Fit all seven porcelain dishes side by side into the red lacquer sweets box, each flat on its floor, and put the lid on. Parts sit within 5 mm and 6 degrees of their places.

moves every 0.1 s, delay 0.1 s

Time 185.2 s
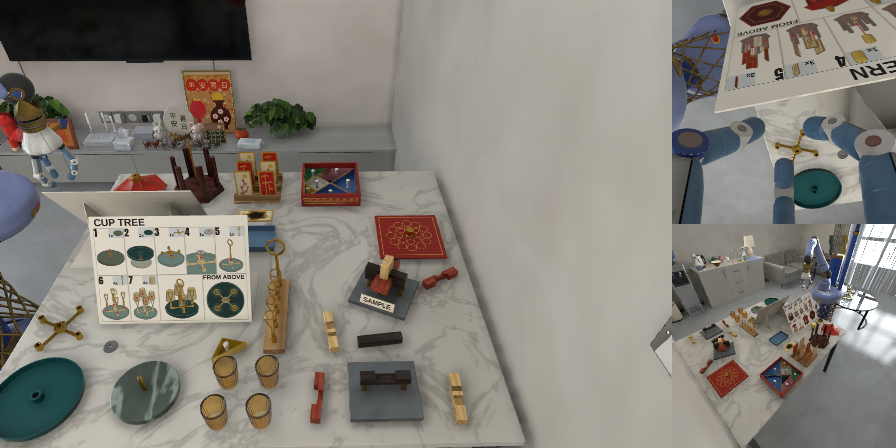C540 R313672503500600500576500435038t500473646i523513646m477514646e244587464

B503443500
B503447501
B503449501
B502452500
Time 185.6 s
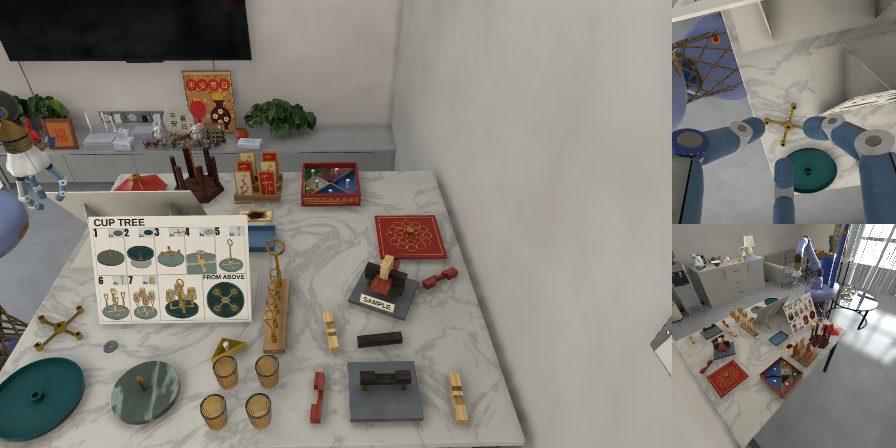C540 R316672480500600500576500435038t500473646i523513646m477514646e247587442

B502455500
B502460500
B502464500
B502469500
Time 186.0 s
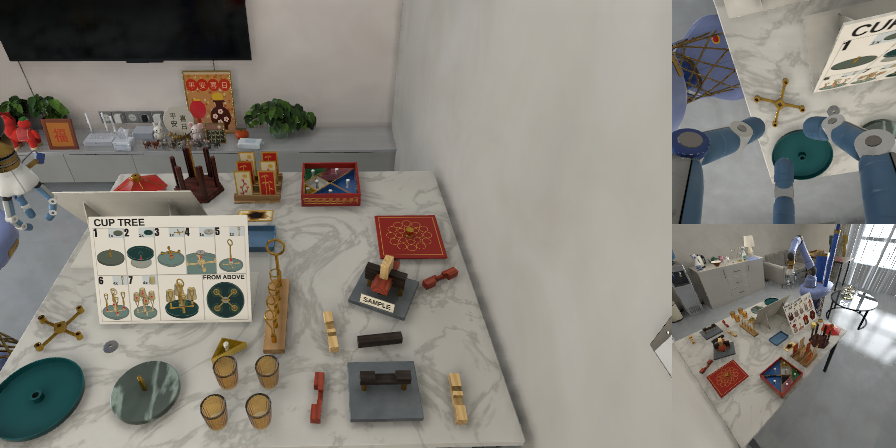C540 R318672464500600500576500435038t500473646i523513646m477514646e249587428

B502473500
B501477500
B501482500
B501487500
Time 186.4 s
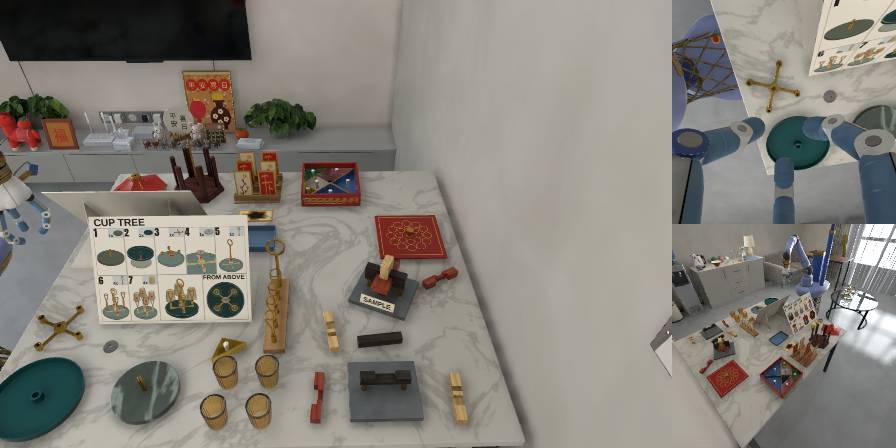C540 R320672451500600500576500435038t500473646i523513646m477514646e250587415

B500493500
hold
hold
hold
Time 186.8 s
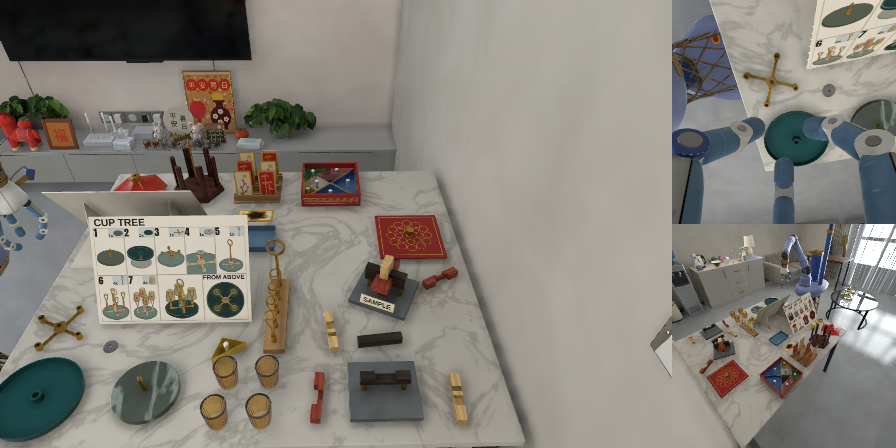C540 R320672449500600500576500435038t500473646i523513646m477514646e251587413

hold
hold
hold
hold
hold
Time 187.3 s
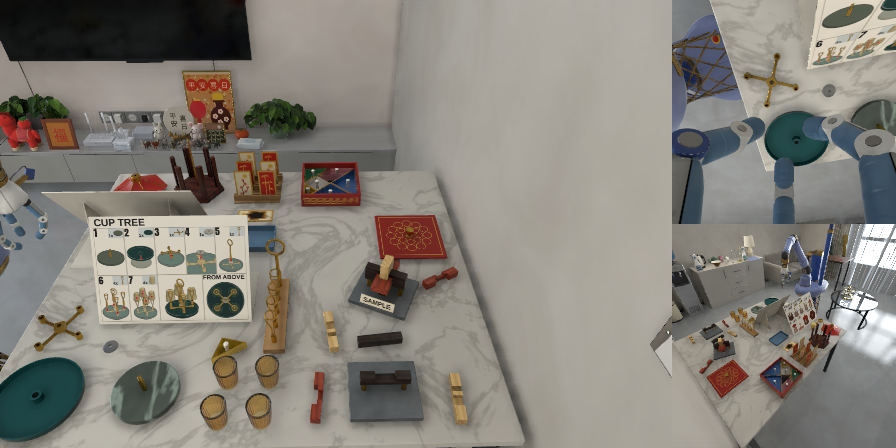C540 R320672449500600500576500435038t500473646i523513646m477514646e251587413

B503499499
B510498498
B520496496
B528494495
B535492493
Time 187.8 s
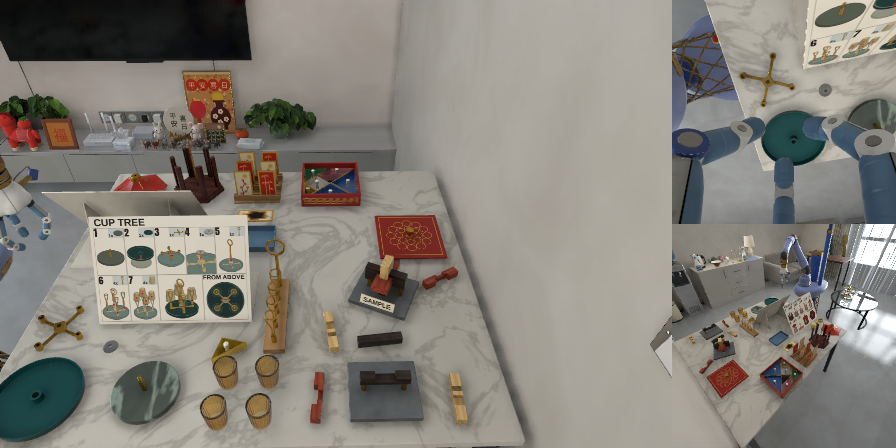C540 R326672447500600500576500435038t500473646i523513646m477514646e258587412

B540491492
B543491491
B542491492
B540491492
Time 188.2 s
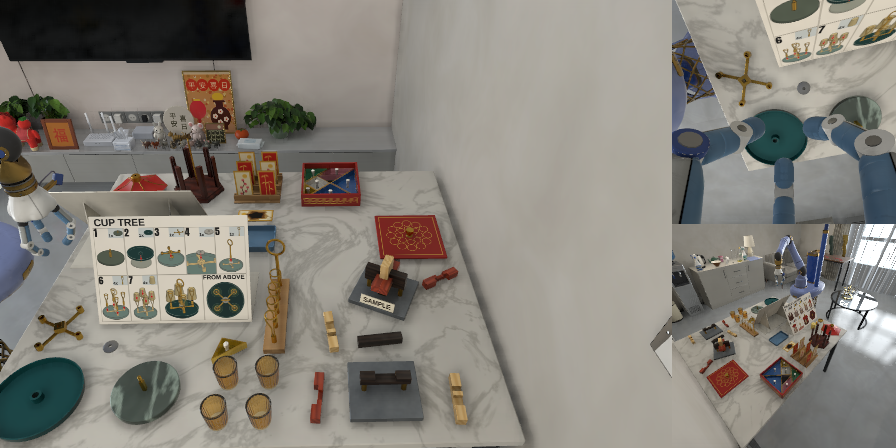C540 R343672443500600500574500433038t500473646i523513646m477514646e274587409

B536492493
B529493494
B521495496
B511498498
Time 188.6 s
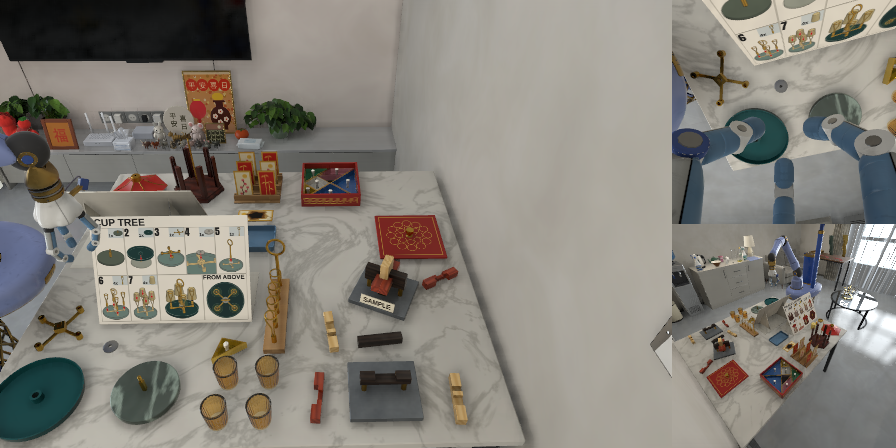C540 R357672438500600500573500432038t500473646i523513646m477514646e286587406

hold
hold
hold
hold
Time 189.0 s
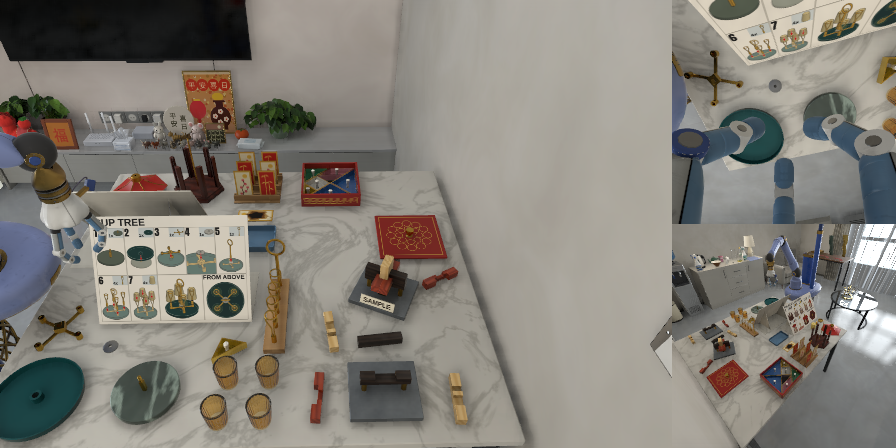C540 R358672438500600500573500431038t500473646i523513646m477514646e287587406

hold
R501500500
R504503499500501500500
R509508499
